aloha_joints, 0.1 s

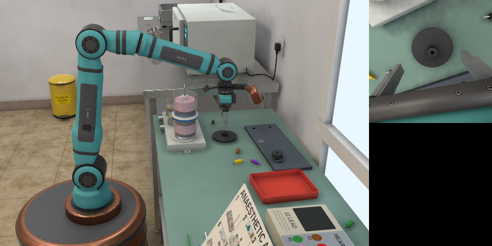R joints -10 2 106 0 72 5, 654 107 96, -1 0 -100, -9 100 0, 110. Base. Camera 685 -1605 849, -11 90 -41, 99 11 -1
[-0.178, 0.036, 1.856, -0.001, 1.253, 0.086, 1.00, 0.000, 0.000, 0.000]

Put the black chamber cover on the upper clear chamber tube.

[-0.183, 0.053, 1.889, -0.001, 1.196, 0.086, 1.00, 0.000, 0.000, 0.000]
